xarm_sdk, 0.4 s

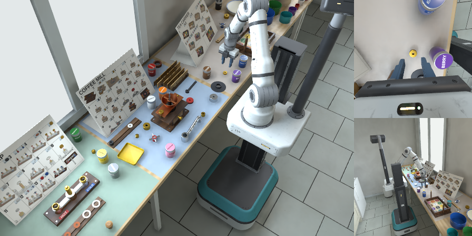R -259 -355 87, 1 0 -100, 1 100 0, 40. Base. Camera 1116 265 1410, -50 -36 -78, -59 81 0
arm.set_servo_cartesian([-259.0, -354.8, 86.8, 179.9, 0.3, 179.5])
arm.set_gripper_position(312)
base.move(0.0, 0.0, 0.0)

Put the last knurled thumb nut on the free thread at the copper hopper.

arm.set_servo_cartesian([-255.4, -354.2, 45.8, 180.2, -0.1, 179.5])
